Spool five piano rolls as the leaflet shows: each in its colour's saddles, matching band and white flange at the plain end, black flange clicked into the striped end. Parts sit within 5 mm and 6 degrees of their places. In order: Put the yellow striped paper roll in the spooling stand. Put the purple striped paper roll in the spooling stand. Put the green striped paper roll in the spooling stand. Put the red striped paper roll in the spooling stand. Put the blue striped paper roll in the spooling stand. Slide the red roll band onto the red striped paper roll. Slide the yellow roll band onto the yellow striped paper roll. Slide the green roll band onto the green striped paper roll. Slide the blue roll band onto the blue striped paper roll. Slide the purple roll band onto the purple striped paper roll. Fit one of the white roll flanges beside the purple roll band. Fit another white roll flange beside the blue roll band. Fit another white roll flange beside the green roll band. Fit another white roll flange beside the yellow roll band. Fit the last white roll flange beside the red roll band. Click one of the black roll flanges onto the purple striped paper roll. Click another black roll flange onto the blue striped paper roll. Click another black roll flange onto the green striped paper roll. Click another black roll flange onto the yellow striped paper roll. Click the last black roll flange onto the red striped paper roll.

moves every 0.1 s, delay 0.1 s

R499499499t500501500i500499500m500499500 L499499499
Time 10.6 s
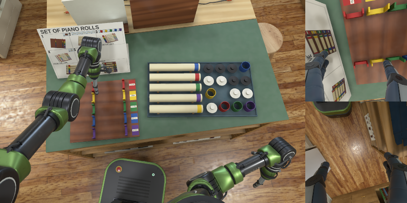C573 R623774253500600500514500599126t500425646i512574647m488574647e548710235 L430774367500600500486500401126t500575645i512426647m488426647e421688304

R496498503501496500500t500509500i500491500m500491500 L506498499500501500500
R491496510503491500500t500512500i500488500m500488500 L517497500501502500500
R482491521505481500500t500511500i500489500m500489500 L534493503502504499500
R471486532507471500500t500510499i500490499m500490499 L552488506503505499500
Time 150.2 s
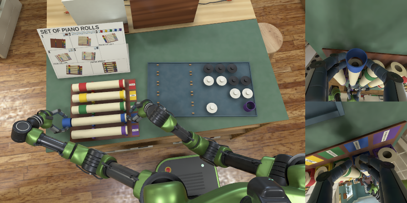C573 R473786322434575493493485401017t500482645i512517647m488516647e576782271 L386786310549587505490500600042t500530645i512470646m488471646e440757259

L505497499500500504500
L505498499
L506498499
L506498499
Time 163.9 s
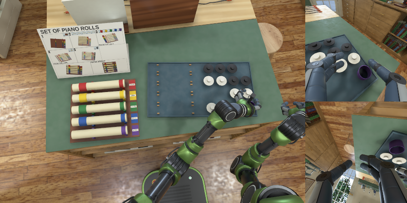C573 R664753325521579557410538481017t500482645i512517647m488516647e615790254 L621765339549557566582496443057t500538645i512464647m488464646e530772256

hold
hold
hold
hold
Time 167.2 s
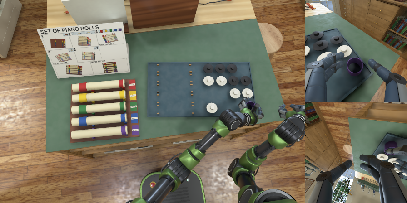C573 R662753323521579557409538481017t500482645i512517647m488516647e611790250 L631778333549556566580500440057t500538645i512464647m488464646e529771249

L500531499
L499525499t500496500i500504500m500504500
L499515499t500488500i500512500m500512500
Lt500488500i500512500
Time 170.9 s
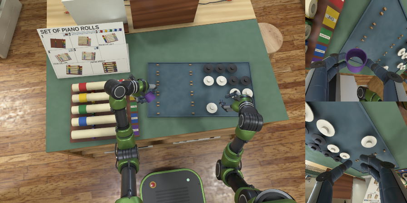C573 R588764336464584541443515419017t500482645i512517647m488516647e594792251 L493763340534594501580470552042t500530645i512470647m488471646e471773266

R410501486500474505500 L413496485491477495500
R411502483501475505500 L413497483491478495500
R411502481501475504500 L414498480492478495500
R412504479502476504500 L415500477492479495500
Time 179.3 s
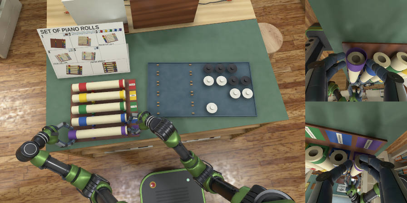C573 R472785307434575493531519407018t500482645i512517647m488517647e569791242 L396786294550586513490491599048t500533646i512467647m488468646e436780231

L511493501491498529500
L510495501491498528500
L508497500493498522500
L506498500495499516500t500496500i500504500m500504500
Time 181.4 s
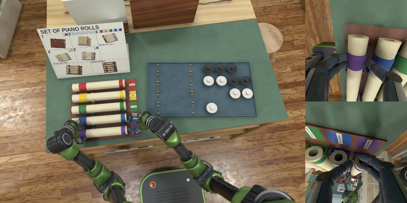C573 R472785307434574493531519407018t500482645i512517647m488517647e568791242 L411785296510599501490500600040t500528645i512471646m488472646e453787233

Li500504499m500503499
hold
Lt500496499
hold
Lt500494499i500506499m500505499
Lt500493499
Li500507499m500506500
Lt500495499i500505499m500504499
Lt500498500i500502500m500502500
Lt500501500i500499500m500499500
Lt500503500i500498500m500498500
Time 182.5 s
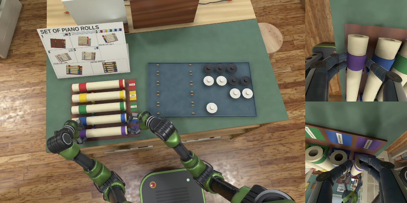C573 R472785307434574493531519407018t500482645i512517647m488517647e568791242 L411785296510599501490500600040t500529645i512471647m488472646e453787233

Li500498500m500497500
hold
R502498499 L501497499m500499500
R508494500 L500488499
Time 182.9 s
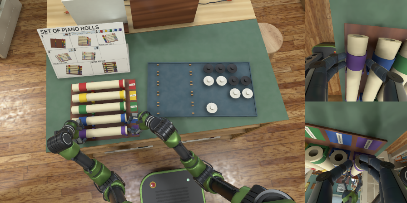C573 R472785307434574493531519407018t500482645i512517647m488517647e568791242 L411785296510599501490500600045t500531645i512469647m488469646e453787233

R516486501 L500477500t500496500i500504500m500504500
R523470506501501501500 L504463506502503501500t500495500i500505500m500505500
R530456511502503501500 L512454514504507502500i500505500
R543457523502507501500 L530459526506514504500t500495500i500505500m500505500
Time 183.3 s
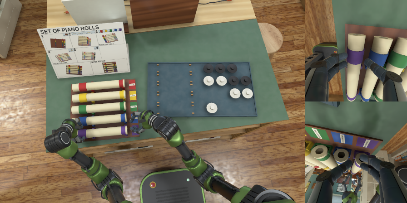C573 R477779308433574494530520407018t500482645i512517647m488517647e569791243 L411777297510599502492499600039t500528645i512472647m488472646e450785236

R556466533503511502500 L548469536508520506500t500496500i500505500m500504500
R567476540503514502500 L564479542510525507500m500504500
R572482542503516502500 L572484542511527507500t500497499i500503499
R574484542503517502500 L576487538512528507500t500499500i500501500m500502500
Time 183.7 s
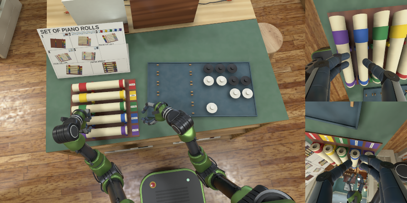C573 R494769319432573504518523404018t500482645i512517647m488517647e572790247 L426768308504599509514490599030t500524645i512477647m488477646e451782244

R574485541503517502500 L578489534512529506500t500498500i500502500
R575486539504518501500 L580490530512529506500t500501500i500499500m500499500
R576487538504518501500 L582491527511530506500i500500501m500501500
R578488536504518500500 L583492523511530507500t500501500i500499500
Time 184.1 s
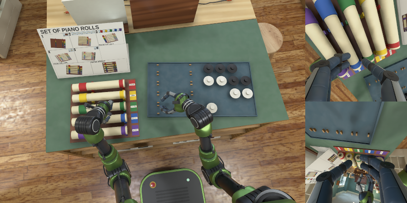C573 R518764332432571520500526404018t500482645i512517647m488517647e578791249 L450764320501598520545481588028t500523645i512478646m488478646e461783248

R579488534504518500500 L584494519511531508500i500501500m500501500
R579488532505518500500 L585496515511532508500i500501500
R579487529505518500500 L586497512512533508500
R580487527506518499500 L586498508512533509500
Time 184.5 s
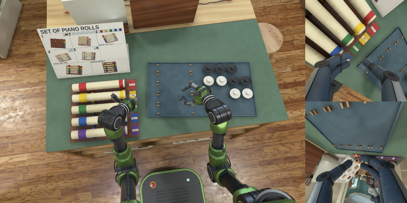C573 R543760344437569536481531407018t500482645i512517647m488517647e585791251 L477762327501595531573478565028t500523645i512478647m488478646e472784250

R581487524505518499500 L586499505513533510500
R582487522505517498500 L586501503514534510500
R581487519505517499500 L586502501515535511500
R574488515504516499500 L586503499517535511500
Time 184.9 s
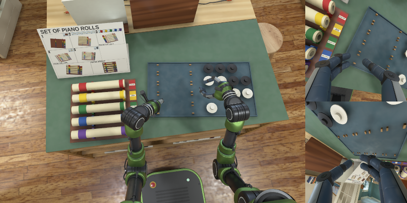C573 R572756353447567552462536415018t500482645i512517647m488517647e593791253 L507763330505589545595482526028t500523645i512479647m488478646e485786249

R564490511504514499500 L586503497518535512500
R549492507503511499500 L585504496520535512500
R535494504502508500500 L584504496521536511500
R520496501501505500500 L584505496523536510500
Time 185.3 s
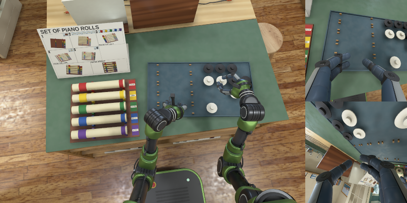C573 R589754357454566560452539421018t500482645i512517647m488517647e597790254 L532763330512581557599493490028t500523645i512479647m488478646e493786247

R509498500 L584506497524536509500
L583508499525535508500
L580511500524534507500
L572513502522531505500
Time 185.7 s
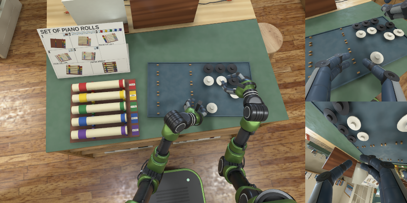C573 R592753357456565562450539423018t500482645i512517647m488517647e598790255 L559765330529567569588510453028t500523645i512479647m488478646e500786244

L562514503519526503500
L547512504515520502500
L532510503511514501500
L517506502
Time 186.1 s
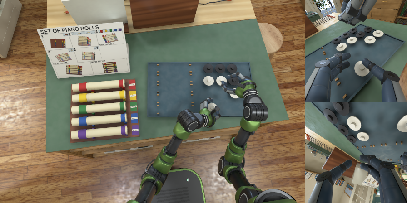C573 R593753357456565562450539423018t500482645i512517647m488517647e598790255 L579769331545554571571525435028t500523645i512479647m488478646e505786243

hold
hold
hold
L500499499
hold
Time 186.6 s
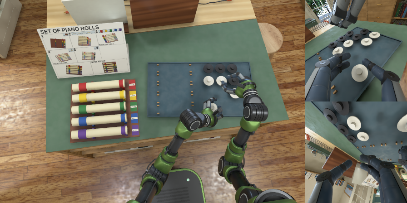C573 R592753357456565562450539423018t500482645i512517647m488517647e598790255 L582771331549552571568528432028t500523645i512479647m488478646e506786243

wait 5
R498499498 L497499499
hold
hold
R498499499
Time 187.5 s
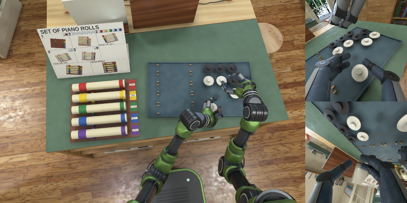C573 R592753357456565562450539423018t500482645i512517647m488517647e598790255 L582771331549552571568528432028t500523645i512479647m488478646e506786243

hold
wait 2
L500511499500501500500
L500523499
L500534499
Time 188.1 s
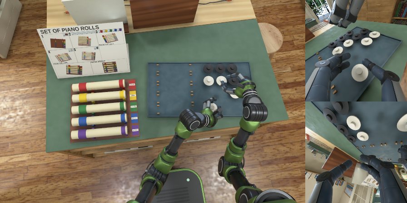C573 R592753357456565562450539423018t500482645i512517647m488517647e598790255 L582773331549552570568528432028t500523645i512479647m488478646e505786242

L499537499
L499533499
L499526499t500497501i500505500m500503501
L499516499t500496501i500506500m500504501
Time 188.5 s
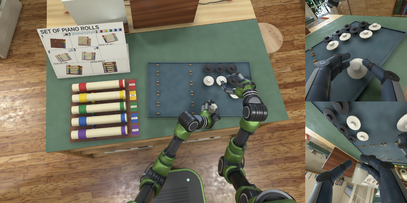C573 R592753357456565562450539423018t500482645i512517647m488517647e598790255 L582783332549552570567528432028t500523645i512479647m488478646e503788239

Lt500496500m500505500
Lt500494500i500506500m500506500
Lt500494500i500506500m500507500
L499502499500500500500i500506500m500502499
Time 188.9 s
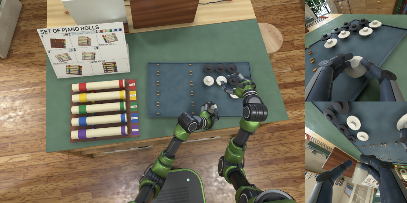C573 R592753357456565562450539423018t500482645i512517647m488517647e598790255 L582786332549551570568528432018t500518646i512485647m488481648e502789237

Lt500494500i500506500
Lt500499500i500506500
Li500506499
L499501499t500496498i500502498m500506498
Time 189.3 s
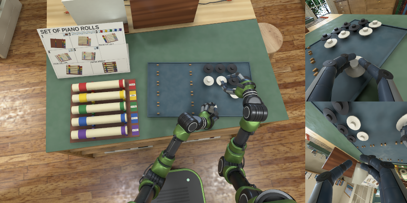C573 R592753357456565562450539423018t500482645i512517647m488517647e598790254 L582786332550551570568528432011t500514646i512493647m488480647e502789237

Lt500491496i500504497m500509497
Lt500487494i500506496m500513496
L499499499t500487495i500506497m500514496
L499489499
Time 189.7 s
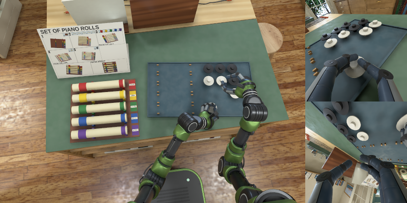C573 R592753357456565562450539423018t500482645i512517647m488517647e598790255 L582786332550551570568528432005t500511644i512498644m488480647e502789237

L498476499t500490496m500515495
L495455499498500499500t500495498i500499501m500513495
L487442499495499497500t500498500i500496502m500511497
L466444500486496492500
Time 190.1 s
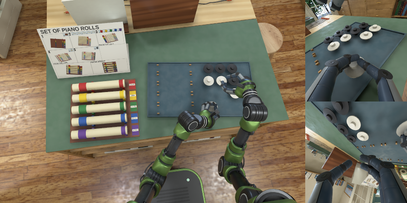C573 R592753357456565562450539423018t500482645i512517647m488517647e598790255 L581775332550552569568526431005t500511645i512498644m488479647e504787241

L443456500477493488500t500497499m500510497
L424471498472491485500t500494498i500499500m500510497
L415480496470490485500t500492497i500501500m500510497
L411487493471489486500t500491496i500503499m500511496
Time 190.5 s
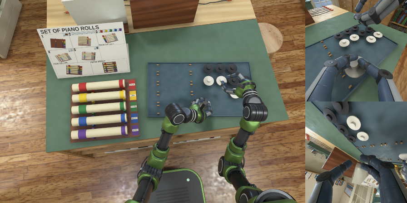C573 R592753357456565562450539423018t500482645i512517647m488517647e598790255 L561764331552562558576498435007t500512646i512496644m488480647e497785247

R498499498 L411490492472488487500t500490496i500504499m500513496
R489500497499498500500 L411493491474488488500t500489495i500504498m500514495
R476502496499495500500 L411495490475487489500m500515495
R456505493498491500500 L410496490477485490500
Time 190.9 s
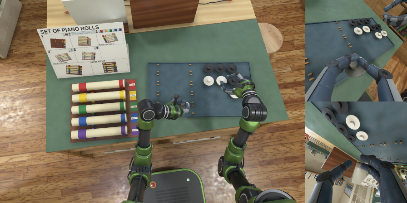C573 R590753357456566561451539422018t500482645i512517647m488517647e598790254 L536762329554569547581473447004t500511645i512499643m488480647e488786248

R438508489497487501500 L410497490478484491500
R426510484496485501500 L410497489480482491500
R420511480496483502500 L410498489481481491500
R418511477495483502500 L411498488482480492500
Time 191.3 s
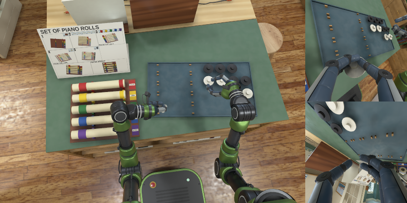C573 R571756353448567552461536415018t500482645i512517647m488517647e593791253 L508761326554574540584454471004t500511645i512500643m488480647e476786247

R417511474495482502500 L411498487483480492500
R417511472495482501500 L412497486485479492500
R418511470496482501500 L412497485486478492500
R420511467496482500500 L413498483487477493500
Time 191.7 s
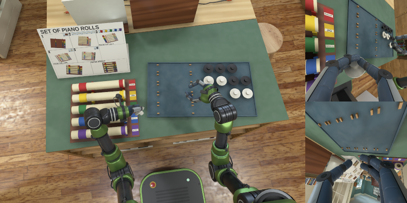C573 R544760345438569538478531408018t500482645i512517647m488517647e587791251 L480760323553576538583444499004t500511645i512500643m488480647e465786244

R421511464497481500500 L413498481487477493500
R422511462497481499500 L414499478488477493500
R423512460497481499500 L415499476488477493500
R424512458497482498500 L416500474489478492500
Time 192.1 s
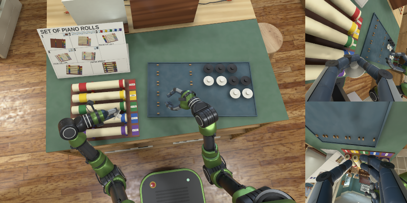C573 R519764334433570522497528404018t500482645i512517647m488517647e580791249 L452760317549577540574439527004t500511645i512500643m488480647e454785241

R425513455496482498500 L416501472489478492500
R427514453496482498500 L417503469490478492500
R429515452496483498500 L419506466490479492500
R436519455497485498500 L421508463490479491500
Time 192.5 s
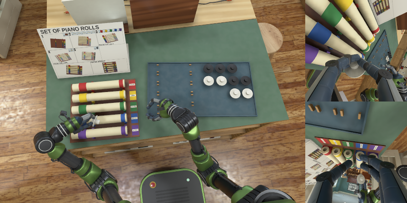C573 R494768320432573506517523404018t500482645i512517647m488517647e573790248 L425761308547578543559437550004t500511645i512500643m488480647e444782236

R445524460497487498500 L422511461490480490500
R462533472 L424514458490481490500t500491496m500516494
R477538483498495500500 L428517456491482490500
R487534492 L436518458492483490500
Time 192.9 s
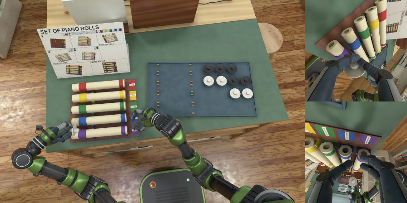C573 R477777308434575495530520407018t500482645i512517647m488517647e568790245 L400765296546577544539438568004t500511645i512500643m488480647e434779229

R490523496 L448519463493486491500
R491513497 L467518476495490493500
R491506498 L485517488
R493502498 L496512497498497499500
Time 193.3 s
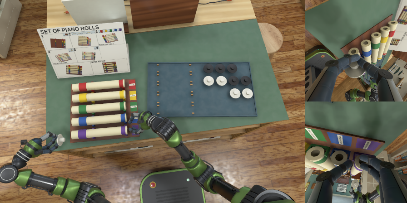C573 R474784307433574493531519407018t500482645i512517647m488517647e569791242 L384771286548575546522440576004t500511645i512500643m488480647e427777223

Lt500495498i500498501m500513495
Lt500498499i500496502m500510496
hold
Lm500509497
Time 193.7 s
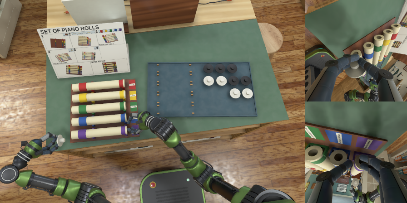C573 R472785307433574493531519407018t500482645i512517647m488517647e569791242 L383773286547576545521441578007t500513645i512497644m488481647e428777222

Lt500495499
hold
hold
hold
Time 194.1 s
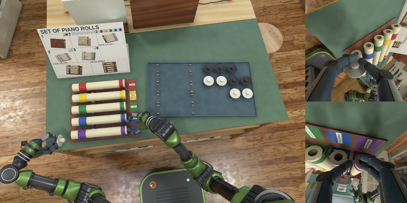C573 R472785307433574493531519407018t500482645i512517647m488517647e569791242 L383773286547576545521441578008t500513646i512496645m488481646e428777222

hold
hold
R502499500 L502499499
R503499500 L503499499
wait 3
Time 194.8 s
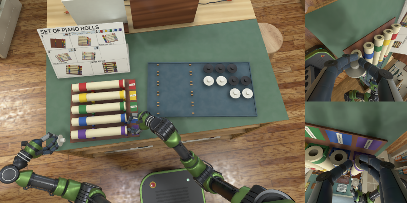C573 R472785307433574493531519407018t500482645i512517647m488517647e569791242 L383773286547576545521441578008t500513646i512496645m488481646e428778222

hold
L502506504500500504500
L503513510499499508500
L503522516499499513500
L504527519499498516500
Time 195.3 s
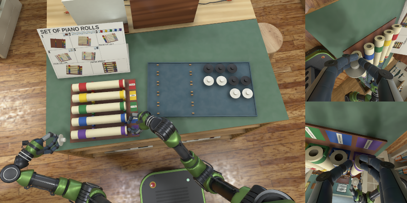C573 R473785307433574493531519407018t500482645i512517647m488517647e569791242 L384775287544577545522441578008t500513646i512496645m488481646e429778222

L504525517499498516500
L505520513499498513500
L506513508
L507508504
